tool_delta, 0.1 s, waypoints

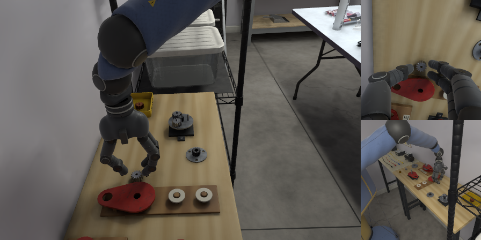R -147 501 483, 1 100 0, 99 -1 14, 34, tips 0 -29 177, 15 27 178, -15 28 178. Base. Camera 543, -3 59 80, 100 5 0

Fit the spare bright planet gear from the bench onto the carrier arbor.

R498499515500500502501t500500500i500500500m500500500 B500500499
